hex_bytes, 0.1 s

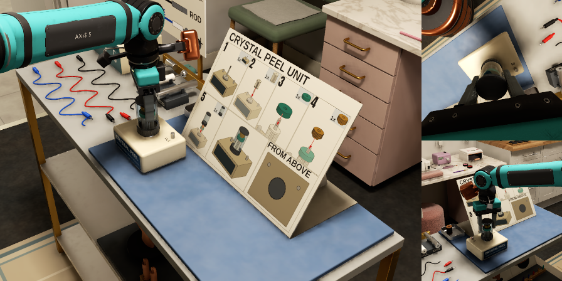R -150 687 1094, 0 100 0, -29 0 96, 50. Camera 820, 0 58 82, 100 0 0

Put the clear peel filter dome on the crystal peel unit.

8027FA8057FF7FFA86A26
